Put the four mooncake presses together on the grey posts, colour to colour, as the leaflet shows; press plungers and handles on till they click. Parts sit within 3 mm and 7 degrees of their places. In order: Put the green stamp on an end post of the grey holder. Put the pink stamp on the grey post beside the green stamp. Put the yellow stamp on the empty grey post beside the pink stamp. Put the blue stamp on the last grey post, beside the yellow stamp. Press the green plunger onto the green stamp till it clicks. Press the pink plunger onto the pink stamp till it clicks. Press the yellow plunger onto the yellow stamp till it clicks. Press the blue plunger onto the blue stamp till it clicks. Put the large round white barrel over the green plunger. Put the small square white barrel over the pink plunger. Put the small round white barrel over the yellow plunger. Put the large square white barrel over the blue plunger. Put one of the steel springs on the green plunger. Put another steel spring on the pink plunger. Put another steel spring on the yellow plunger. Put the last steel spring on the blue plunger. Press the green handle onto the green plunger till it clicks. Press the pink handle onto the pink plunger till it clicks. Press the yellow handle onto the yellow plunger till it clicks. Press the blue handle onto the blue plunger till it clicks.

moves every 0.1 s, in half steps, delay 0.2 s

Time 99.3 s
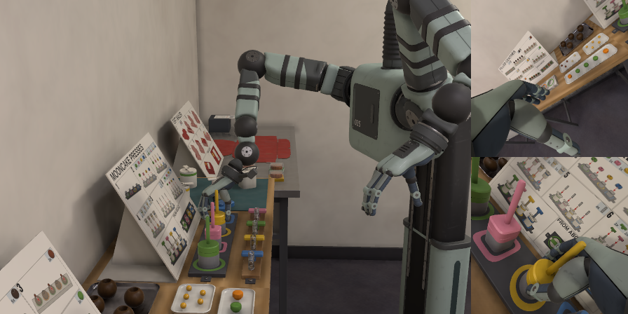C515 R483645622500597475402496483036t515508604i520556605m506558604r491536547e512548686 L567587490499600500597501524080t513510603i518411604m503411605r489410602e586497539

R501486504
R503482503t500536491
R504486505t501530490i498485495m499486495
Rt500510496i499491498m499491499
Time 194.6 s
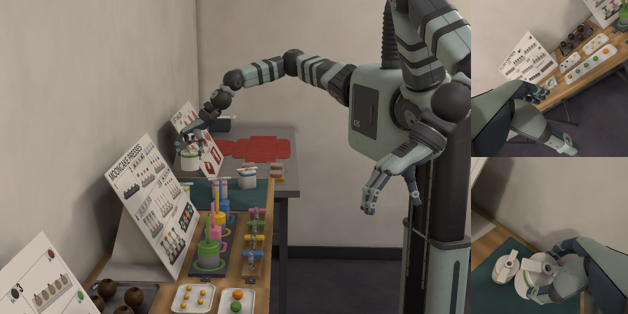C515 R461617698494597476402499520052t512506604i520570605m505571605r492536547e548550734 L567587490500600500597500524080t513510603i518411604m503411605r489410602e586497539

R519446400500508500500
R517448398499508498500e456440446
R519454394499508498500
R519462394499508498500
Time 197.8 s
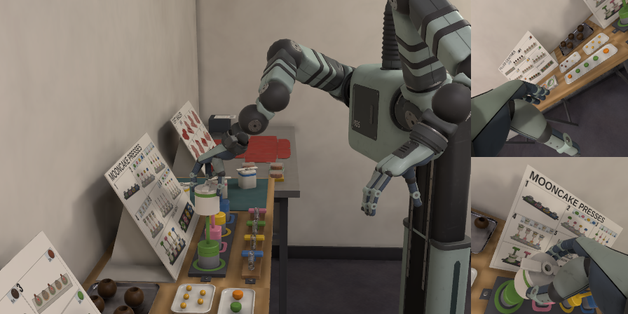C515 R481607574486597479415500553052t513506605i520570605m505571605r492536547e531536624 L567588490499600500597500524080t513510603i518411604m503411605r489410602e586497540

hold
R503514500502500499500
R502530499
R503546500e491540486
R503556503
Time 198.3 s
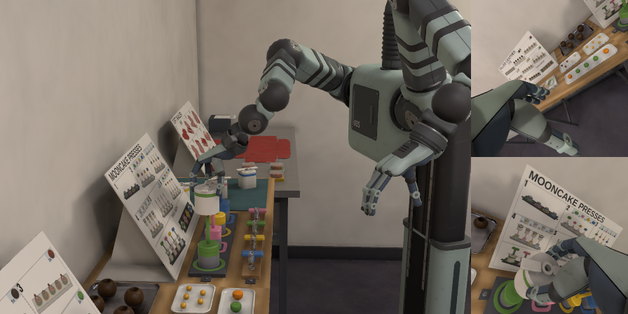C515 R481609574487597479415500553052t513506605i520570605m505571605r492536547e531538622 L567587490499600500597500524080t513510603i518411604m503411605r489410602e586497539

R503558503
R503554503
R503542503
R503530503
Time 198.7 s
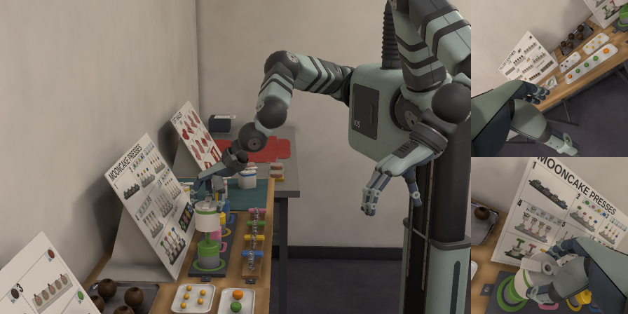C515 R481622573487597480415500553052t513506605i520570605m505571605r492536547e530546621 L567588490500600500597500524080t513510603i518411604m503411605r489410602e586497539

R503522503t500518498e496526498
R503522503
R501524504
R503526503
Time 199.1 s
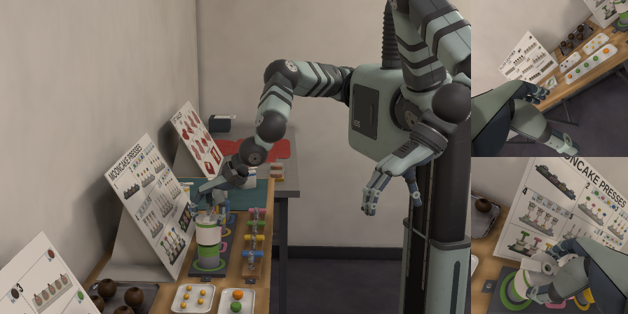C515 R481628574487597479415500553052t512506604i520570605m505571605r492536547e529550621 L567588490499600500597500524080t513510603i518411604m503411605r489410602e586497540

R503528503
R501530502e497536497
R501532502e497540497
R503532503e499538496
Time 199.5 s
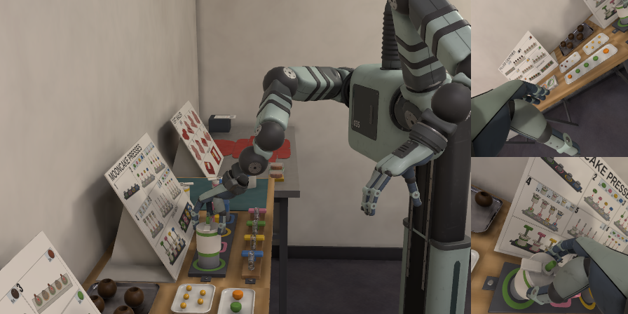C515 R481634574487597480415500553052t512506604i520570605m505571605r492536547e529555620 L567587490499600500597500524080t513510603i518411604m503411605r489410602e586497540

R503528503e500532497
R503522503
R503514503
R503508503
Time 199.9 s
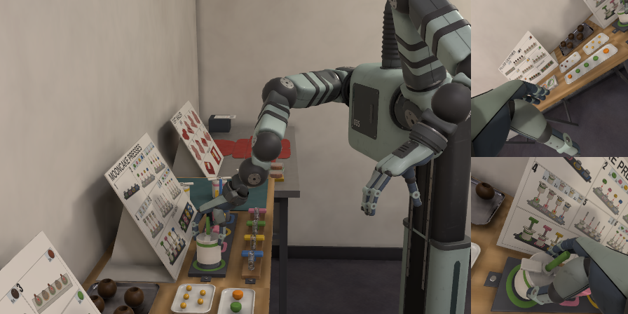C515 R481640574487597480415500553052t512506604i520570605m505571605r492536547e528562620 L567588490500600500597500524080t513510603i518411604m503411605r489410602e586497539

hold
hold
hold
Rt501509500i500496500m500496500
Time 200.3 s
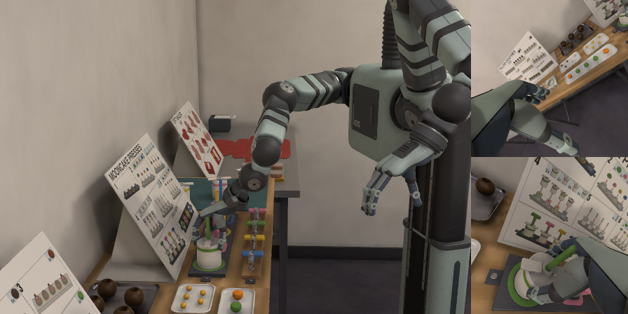C515 R481642574487597480415500553052t512506604i520570605m505571605r492536547e528562620 L567587490499600500597500524080t513510603i518411604m503411605r489410602e586497539

Rt501500500i500500501m500499500
Rt500499500i500501500m500501500
hold
Rt499500500i500501500m500501500
Rt500499500i500501500m500501500
Rt500496500i500505500m500505500
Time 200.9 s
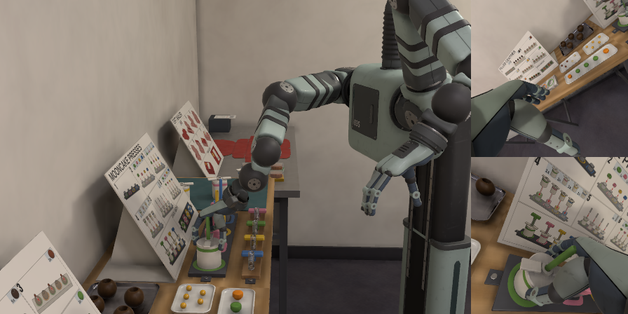C515 R481642574487597480415500553056t512504604i520572605m506572605r492536547e528562620 L567588490499600500597500524080t513510603i518411604m503411605r489410602e586497539

Rt500493500i500509500m500508500r500499504
Rt500493500i500509500m500509500r500498505
Rt501496500r500498506
Rr500499504
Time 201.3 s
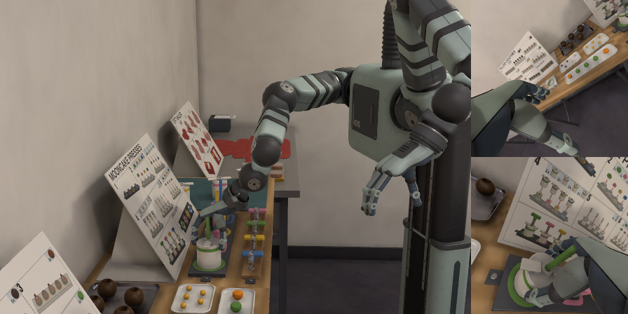C515 R481642574487597480415500553068t512498604i520579606m506578605r492535549e528562620 L567588490499600500597500524080t513510603i518411604m503411605r489410602e586497539

Rr500500503
R501490504
R502474506
R504454515500502500500t500504500i500497500m500496500
